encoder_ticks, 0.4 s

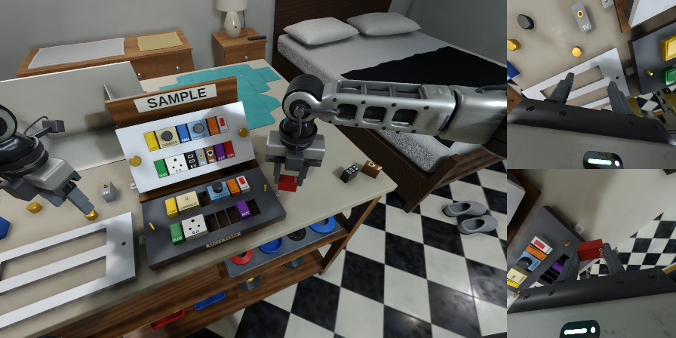R joints 77 38 -89 101 -101 85 80, 436 -139 97, 0 0 -100, -27 -96 0, 43. L joints 87 66 -98 105 86 -79 16, 419 320 115, 0 -1 -100, -39 -92 1, 62. Torso joints 434. Base. Head -8 48. Camera 118 -11 505, 66 -9 -75, -14 -99 0
2928,2476,1033,3200,895,3015,2954,43,3036,2799,930,3244,3027,1144,2235,62,434,0,0,2048,1957,2598

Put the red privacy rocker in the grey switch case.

2910,2407,1054,3200,875,3044,3338,33,3037,2800,930,3244,3028,1144,2235,62,435,0,0,2048,1956,2598
